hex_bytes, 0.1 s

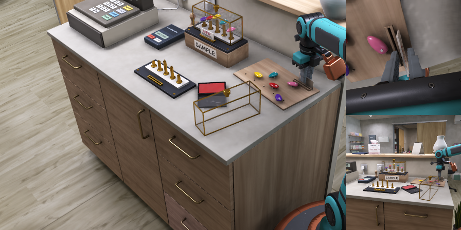R 398 1069 1471, 0 100 0, 88 0 48, 17. Base. Camera 1971, -6 63 77, 99 10 0

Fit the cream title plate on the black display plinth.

800800800800800800FFF800800800
